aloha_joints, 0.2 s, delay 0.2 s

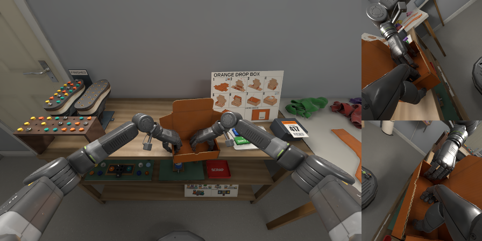R joints 56 32 -63 77 89 -65 -54, 499 -106 818, -1 -1 -100, 8 100 -1, 58, tips 15 11 124, 21 84 125, 4 83 125, -13 85 121, -27 87 109. L joints 53 27 -61 84 80 -64 -41, 479 41 833, 0 -2 -100, -13 99 -2, 4, tips 15 -40 122, 21 -59 124, 4 -60 124, -12 -61 121, -28 -60 109. Torso joints 312. Base. Head 0 42. Camera 89 0 1408, 73 0 -69, 0 -100 0
[0.930, 0.477, -1.059, 1.465, 1.390, -1.120, -0.715, 0.04, 0.015, -0.040, 0.122, 0.021, -0.059, 0.124, 0.004, -0.060, 0.124, -0.012, -0.061, 0.121, -0.028, -0.060, 0.109, 0.977, 0.556, -1.102, 1.336, 1.552, -1.140, -0.949, 0.61, 0.015, 0.011, 0.124, 0.021, 0.084, 0.125, 0.004, 0.083, 0.125, -0.013, 0.085, 0.121, -0.027, 0.087, 0.109, 0.312, 0.000, 0.000, 0.000, 0.002, 0.731]

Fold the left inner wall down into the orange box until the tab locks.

[0.983, 0.392, -1.048, 1.256, 1.465, -1.173, -0.905, 0.00, 0.018, -0.067, 0.109, 0.020, -0.040, 0.116, 0.004, -0.052, 0.121, -0.012, -0.059, 0.120, -0.027, -0.059, 0.109, 1.009, 0.524, -1.091, 1.263, 1.540, -1.141, -0.921, 0.62, 0.014, 0.009, 0.124, 0.021, 0.084, 0.125, 0.004, 0.085, 0.125, -0.013, 0.085, 0.121, -0.027, 0.087, 0.109, 0.312, 0.000, 0.000, 0.000, 0.002, 0.731]
